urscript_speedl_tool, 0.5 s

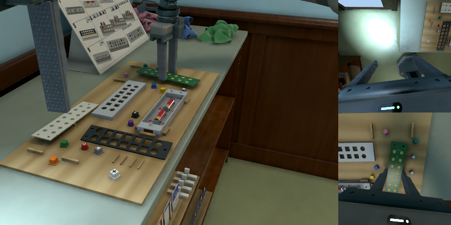R -1 425 993, 0 100 0, 49 0 87, 51. L -134 175 260, 0 100 0, 19 0 98, 128. Base. Camera 459, 1 50 87, 100 -1 0

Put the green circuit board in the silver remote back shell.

speedl(in_tool([-0.035, -0.112, -0.056, 0.00, 0.00, 0.79]), a=5) # right
rq_move(167) # right
speedl(in_tool([0.000, 0.000, 0.000, 0.00, 0.00, 0.00]), a=5) # left
rq_move(0) # left
set_base([0.000, 0.000, 0.000])
